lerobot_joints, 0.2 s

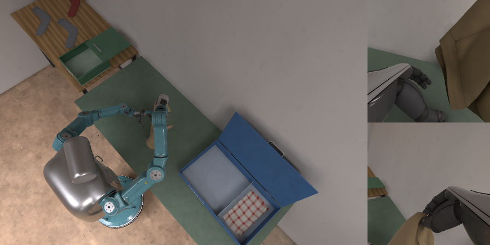R joints 120 13 -61 55 85 -78 28, 583 -21 623, 10 38 -92, 89 38 25, 0, tips 17 40 124, 21 58 124, 5 51 127. L joints 47 33 -56 58 139 -44 -20, 559 125 105, -21 -91 -35, -98 21 2, 66, tips 15 -6 124, 22 -87 126, 4 -87 126. Torso joints 350. Base. Camera 186 -545 1827, 31 26 -91, 72 -69 4
{"right_j1.pos": 119.9, "right_j2.pos": 13.3, "right_j3.pos": -60.8, "right_j4.pos": 55.1, "right_j5.pos": 85.5, "right_j6.pos": -77.5, "right_j7.pos": 27.8, "right_grip.pos": 0, "right_thumb_x.pos": 17.1, "right_thumb_y.pos": 39.5, "right_thumb_z.pos": 124.2, "right_index_x.pos": 21.1, "right_index_y.pos": 57.7, "right_index_z.pos": 124.1, "right_middle_x.pos": 5.1, "right_middle_y.pos": 50.7, "right_middle_z.pos": 126.5, "left_j1.pos": 47.1, "left_j2.pos": 33.3, "left_j3.pos": -55.7, "left_j4.pos": 57.6, "left_j5.pos": 138.7, "left_j6.pos": -43.9, "left_j7.pos": -19.8, "left_grip.pos": 69, "left_thumb_x.pos": 15.0, "left_thumb_y.pos": -6.4, "left_thumb_z.pos": 124.1, "left_index_x.pos": 21.5, "left_index_y.pos": -87.5, "left_index_z.pos": 125.5, "left_middle_x.pos": 4.1, "left_middle_y.pos": -87.5, "left_middle_z.pos": 125.7, "t1.pos": 349.6, "forward.pos": 0.0, "left.pos": 0.0, "turn_left.pos": 0.0}

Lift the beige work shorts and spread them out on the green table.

{"right_j1.pos": 120.0, "right_j2.pos": 13.3, "right_j3.pos": -60.7, "right_j4.pos": 55.1, "right_j5.pos": 85.5, "right_j6.pos": -77.6, "right_j7.pos": 27.8, "right_grip.pos": 0, "right_thumb_x.pos": 18.7, "right_thumb_y.pos": 69.2, "right_thumb_z.pos": 109.6, "right_index_x.pos": 19.6, "right_index_y.pos": 42.8, "right_index_z.pos": 117.6, "right_middle_x.pos": 5.0, "right_middle_y.pos": 36.7, "right_middle_z.pos": 118.6, "left_j1.pos": 48.2, "left_j2.pos": 29.6, "left_j3.pos": -55.7, "left_j4.pos": 52.7, "left_j5.pos": 139.6, "left_j6.pos": -46.5, "left_j7.pos": -18.4, "left_grip.pos": 69, "left_thumb_x.pos": 15.1, "left_thumb_y.pos": -5.9, "left_thumb_z.pos": 124.5, "left_index_x.pos": 21.4, "left_index_y.pos": -86.7, "left_index_z.pos": 125.8, "left_middle_x.pos": 4.2, "left_middle_y.pos": -87.6, "left_middle_z.pos": 125.7, "t1.pos": 349.7, "forward.pos": 0.1, "left.pos": -0.1, "turn_left.pos": 0.0}
